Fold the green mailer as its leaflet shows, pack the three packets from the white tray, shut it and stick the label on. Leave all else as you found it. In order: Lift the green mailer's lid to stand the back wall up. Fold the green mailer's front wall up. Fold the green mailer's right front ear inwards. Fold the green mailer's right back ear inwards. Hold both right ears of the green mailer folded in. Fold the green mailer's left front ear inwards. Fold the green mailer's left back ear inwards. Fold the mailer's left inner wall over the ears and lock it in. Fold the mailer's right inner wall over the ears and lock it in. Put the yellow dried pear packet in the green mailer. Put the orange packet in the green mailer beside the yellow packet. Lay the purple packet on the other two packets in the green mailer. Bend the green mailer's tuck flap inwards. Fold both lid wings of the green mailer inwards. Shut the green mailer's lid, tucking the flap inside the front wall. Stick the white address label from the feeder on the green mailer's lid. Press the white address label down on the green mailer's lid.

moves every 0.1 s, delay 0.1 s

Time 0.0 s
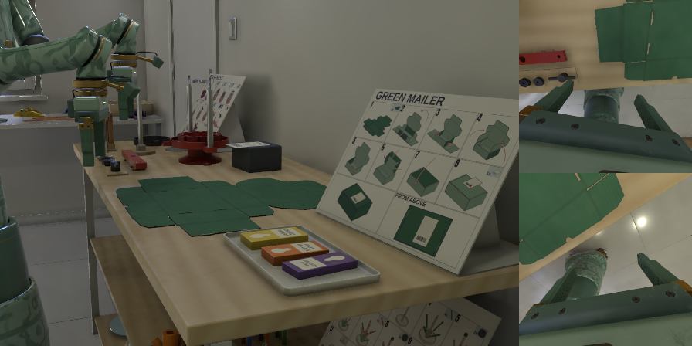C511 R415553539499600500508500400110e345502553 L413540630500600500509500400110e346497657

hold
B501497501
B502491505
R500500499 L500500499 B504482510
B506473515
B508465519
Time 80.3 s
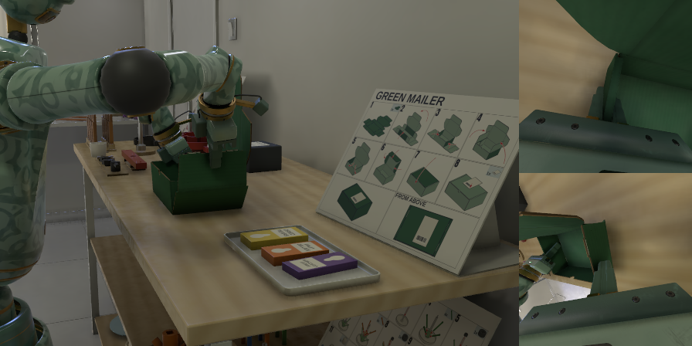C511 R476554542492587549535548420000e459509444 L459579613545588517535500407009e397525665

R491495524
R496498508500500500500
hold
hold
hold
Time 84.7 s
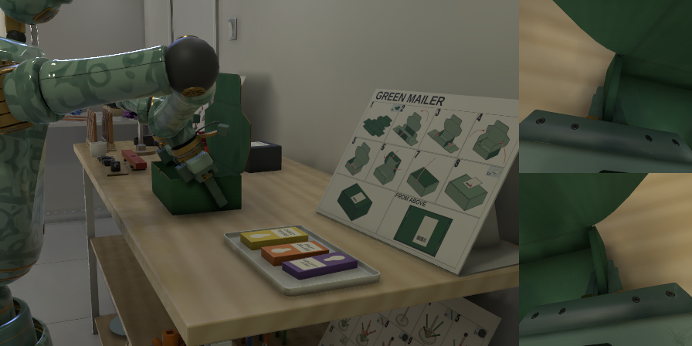C511 R479580559546587517535500406012e473504485 L459579613545587518536501407009e397525665

R500498501500500499540 L502498498
R500495501500501498518 L502494499
R500494501 L501495499
hold
R500499500
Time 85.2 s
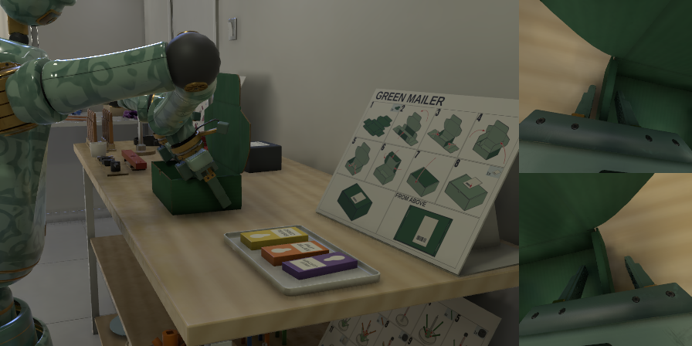C511 R479578559547587517535500406067e473502486 L460578612546587518536500407035e398524665

hold
L499500500
hold
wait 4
L498500501
hold
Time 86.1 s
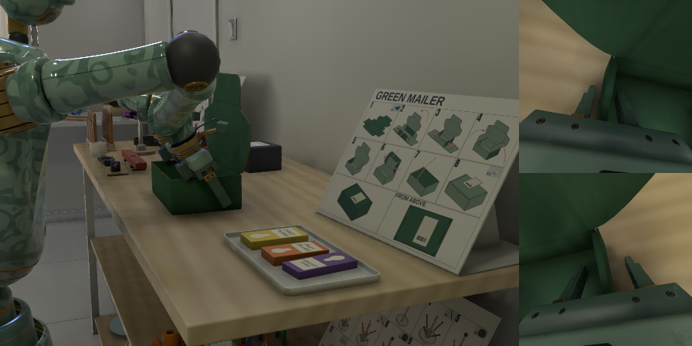C511 R479578559547586517535500406067e473502486 L460578612546587518536500407035e398524664

hold
hold
R499498499 L500498500
R499491500e498498496 L499491500e496493499
R499483500e495494494 L499483499500500499500e493486498
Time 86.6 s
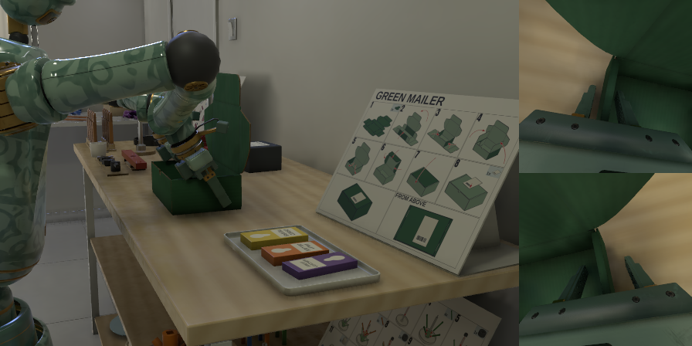C511 R479578559547586517535500406067e473502486 L459577613546587518536500407035e397524665

R499476499500500499500e493487494 L499476499e492480496
R499473499e492484494 L498474499e492478496
R500472500e492482494 L499472500e492477496
R499474500e492482495 L500473500e493478496
R499478500e493483496 L500477499e493480496
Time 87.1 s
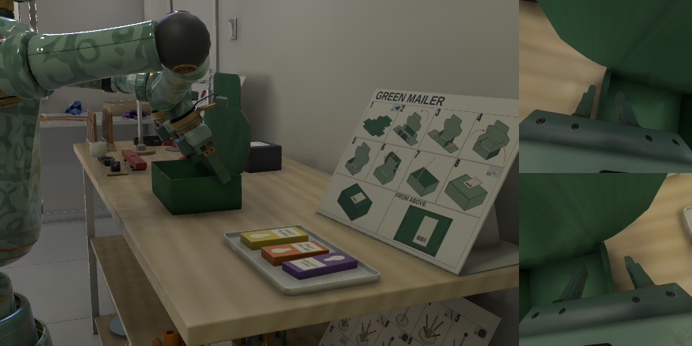C511 R479564559548586517535499406067e469495483 L459563613547587518536500407035e394513663

R500478500e493484496 L500478500e493480496
R500478500e493484496 L500479500e493480496
R499478500e493485496 L499478500e494480496
R500479500e494487496 L499479499e494482496
R500484500e494490496 L500483500e494485496
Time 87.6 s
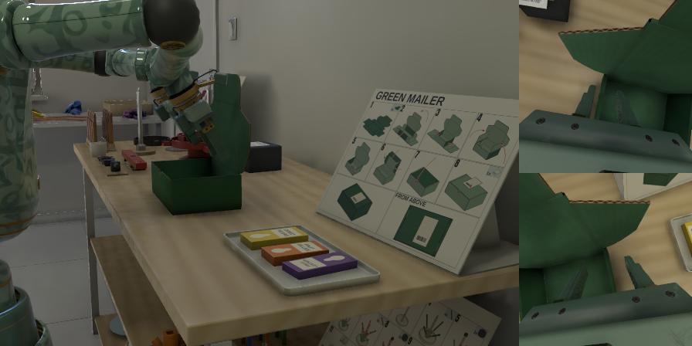C511 R479552559548586517535500406067e465486481 L459551612547587518536500407035e390502660

R500491500500500501500e495495497 L500491500e495491496
Re498502498 Le497499498
L500500500500500501500
hold
hold
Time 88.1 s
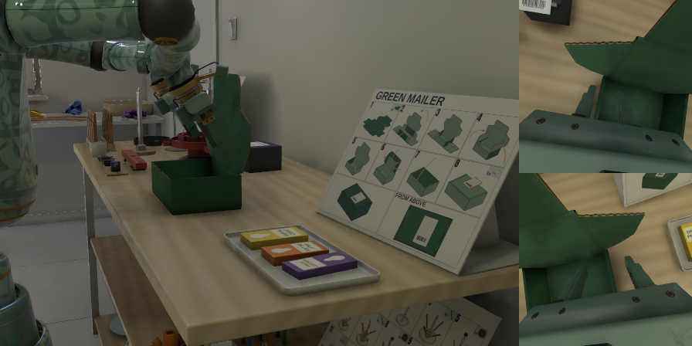C511 R479549559547587517535500406067e464484480 L459549612546587518536500407035e388499659

hold
R501504474497499509500 L495491508498520497500
R504510448494499518500 L491484516497539495500
R504510439493499521500 L488480519497546494500
R503510440492499522500 L488480518497545494500
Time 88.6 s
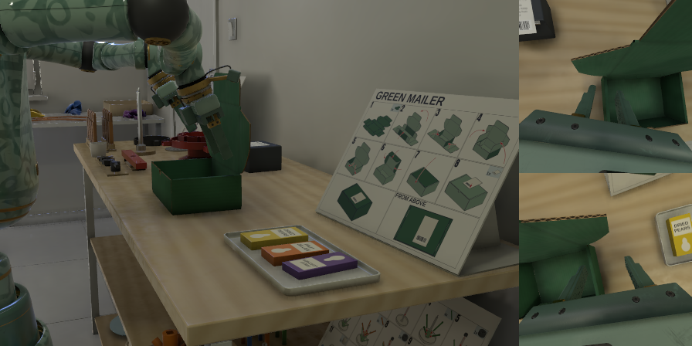C511 R480551545532594512536500407067e462484470 L457544617552585498500497400035e378499665

R504510441492499522500 L488480519496544494500
R505509443492499521500 L487481519496543494500
R516511449495499515500 L486480519496544494500
R532516456 L485480520496546494500
R542519460 L496483518497537495500
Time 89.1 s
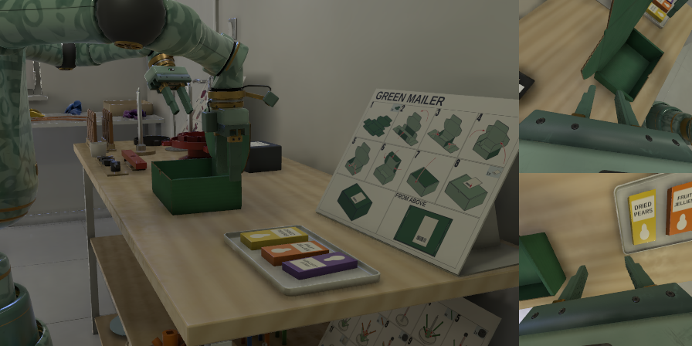C511 R485556519501600502538501407067e457486453 L450535626543580457433496426035e359498673

R544519462499499500500 L512489515497524497500
R536520467 L527494512499512499500
R523522475 L535498510500505500500
R511516485 L527500505
L512500502
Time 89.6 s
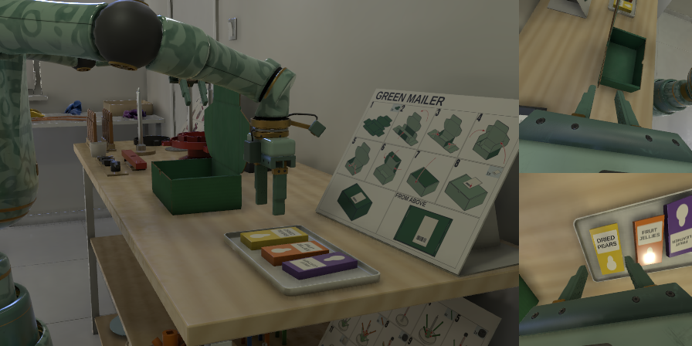C511 R505569500499600501539501408067e456493451 L460530634525576440409498459035e372499668

hold
R499499500
R500500499500500500503
R501510500
R502523501
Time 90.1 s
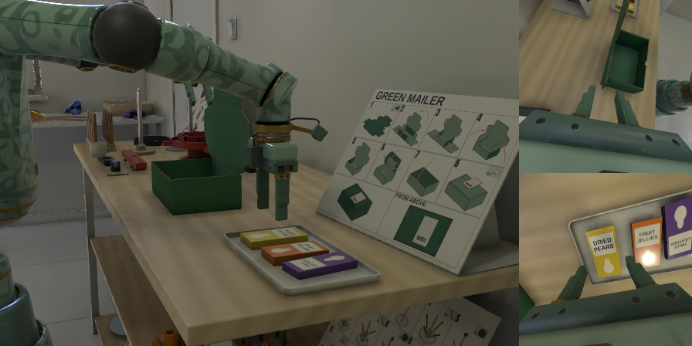C511 R506570499500600501539501408070e455494451 L461530634525576441409498459035e376498667

R502529501
R501524501500501499500
R500515500
hold
hold
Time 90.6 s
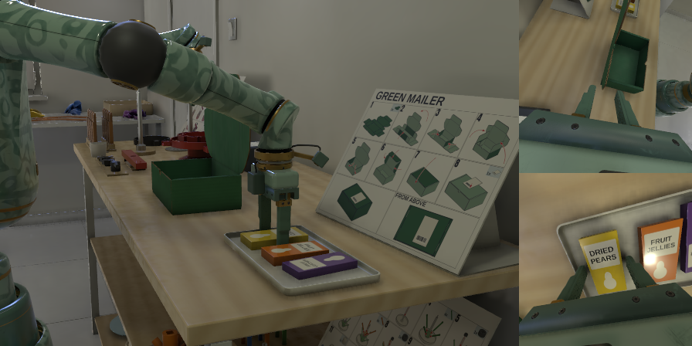C511 R506581500500600501538500407070e456500454 L461530634525576441409498459035e376499667

hold
hold
R500499500500500500460
R499499500500500500460
R499499500500500500460
R500500500500500500490
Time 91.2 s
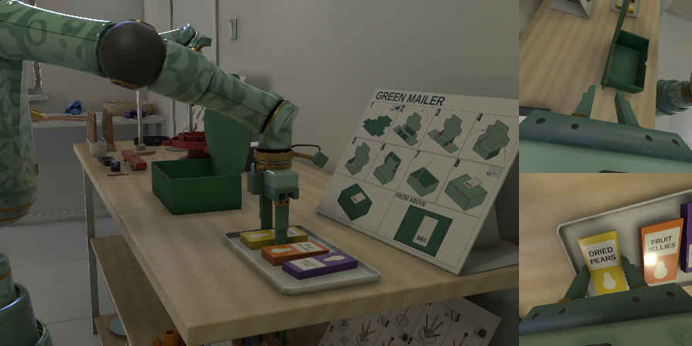C511 R506581500500600501538500407055e456500454 L461530634525576441409498459035e375498667

R500495500500500500490
R499483500500500500490
R495472504e500483494
R481469517
R467470530
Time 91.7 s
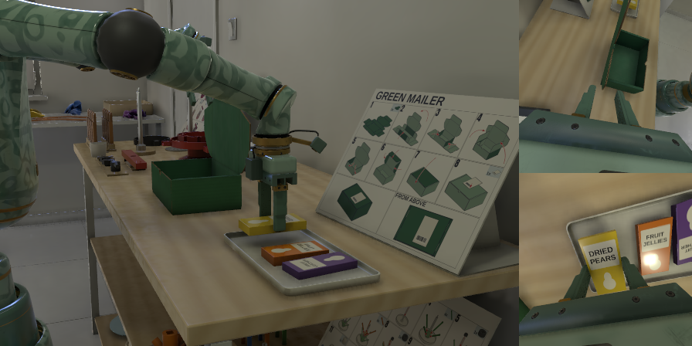C511 R505573501501600501538500407055e456496452 L461530634525576441409498459035e376499667

R460471536
R460473538
R462476540
R466481544500501501500
R473489552
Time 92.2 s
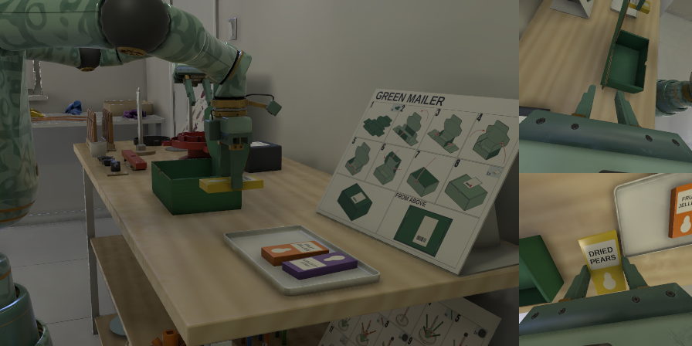C511 R484559521501600501538500407055e457488454 L461530634525576441409498459035e376499667

R480495558
R483498560
R483499559
R482500557
R482501554
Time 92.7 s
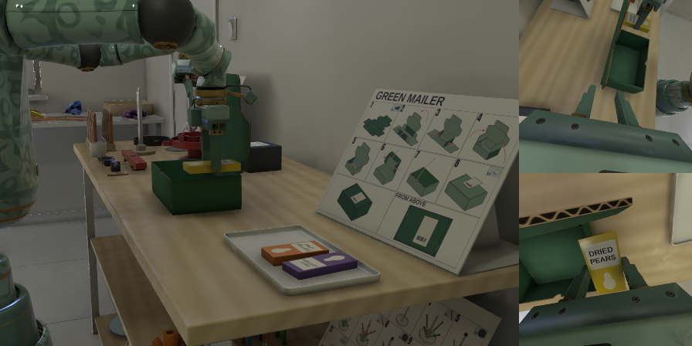C511 R473558552500600500537500407055e464486479 L461530634525576441409498459035e376499667

R482503553
R482504553
R482503552
R483507549
R486521540
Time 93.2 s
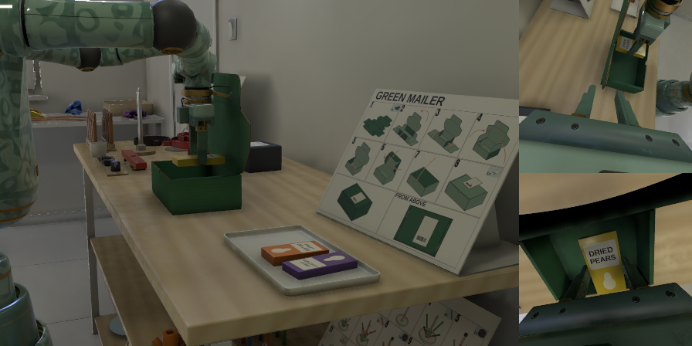C511 R463559580500600500537500407055e461487507 L461530634525576441409498459035e376499667

R490535528
R495542515
R498541506
R500531501
R500519499
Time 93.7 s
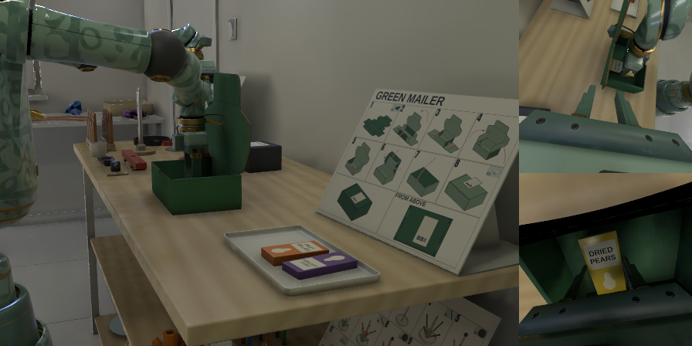C511 R459578590500600500537500407055e454500521 L461530634525576441409498459035e376499667

R501508499
hold
hold
R499500499500500500511
hold
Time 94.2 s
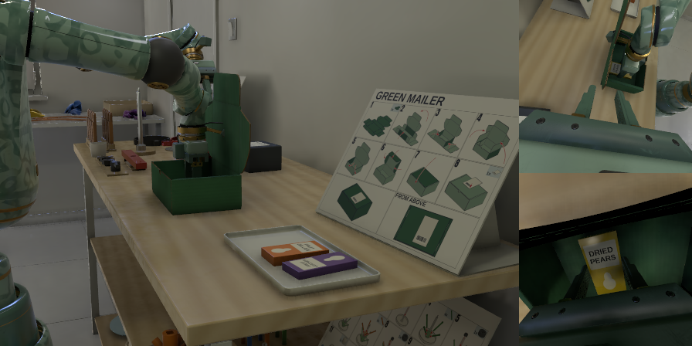C511 R459581590500600501537501407055e454503522 L461530634525576441409498459035e376499667

hold
R500485500
R500465500e506474497
R501452494
R503450485
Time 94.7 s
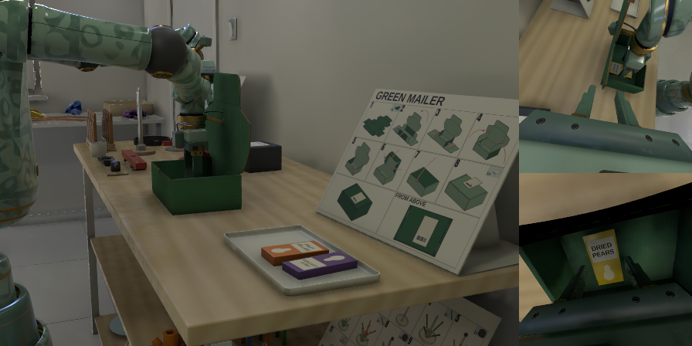C511 R459575590500600501537501407066e455498521 L461530634525576441409498459035e376499667

R509461470
R514476454
R517487441
R518492436
R518495435
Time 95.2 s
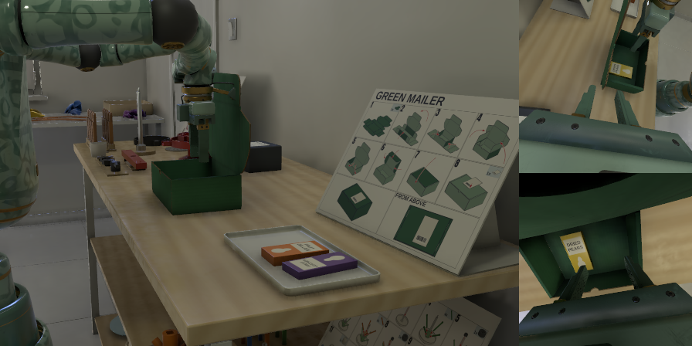C511 R466557568501600501537501407066e462485501 L461530634525576441409498459035e376499667

R519497434
R520498433
R520499434
R520500435
R521501434499499500500
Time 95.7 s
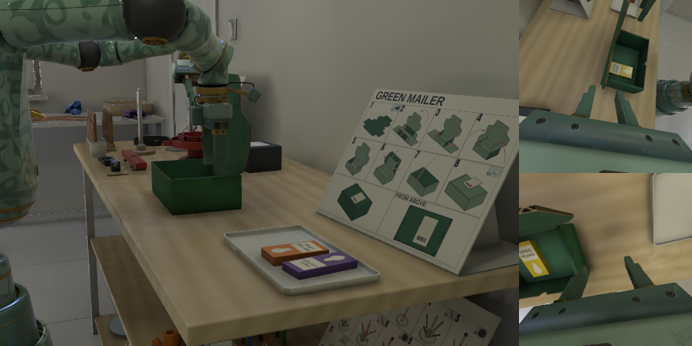C511 R478556534500600501537501407066e462484468 L461530634525576441409498459035e375499667

R527504437
R534509443
R539512447
R541513448
R541513448499499500500
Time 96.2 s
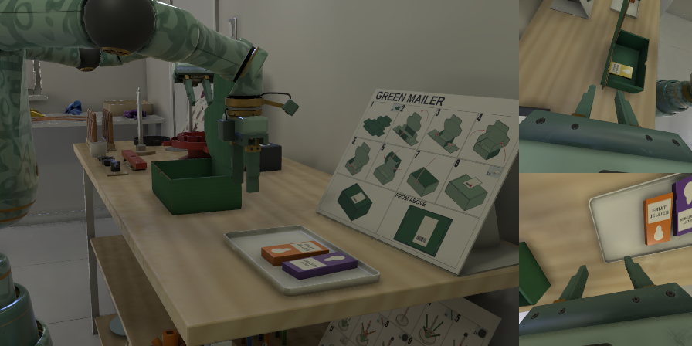C511 R496560504500600501538501407066e454488447 L461530634525576441409498459035e375499667

R540513448
R533515455
R523520465
R513516479
hold
